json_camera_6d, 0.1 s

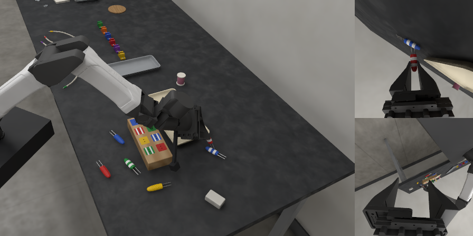R -508 303 569, 40 14 91, -24 -94 25, 75. L 88 63 1006, 72 8 69, -70 6 71, 17. Camera 780, 8 -72 -69
{"right": {"position": [-0.508, 0.303, 0.569], "rotation": [-0.884, 0.316, 0.344, -0.238, -0.939, 0.249], "gripper": 0.075}, "left": {"position": [0.088, 0.063, 1.006], "rotation": [-0.009, 0.995, -0.099, -0.696, 0.065, 0.715], "gripper": 0.017}}

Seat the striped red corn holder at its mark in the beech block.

{"right": {"position": [-0.508, 0.303, 0.569], "rotation": [-0.884, 0.316, 0.343, -0.239, -0.939, 0.249], "gripper": 0.075}, "left": {"position": [0.086, 0.068, 0.998], "rotation": [-0.025, 0.997, -0.078, -0.698, 0.039, 0.715], "gripper": 0.013}}
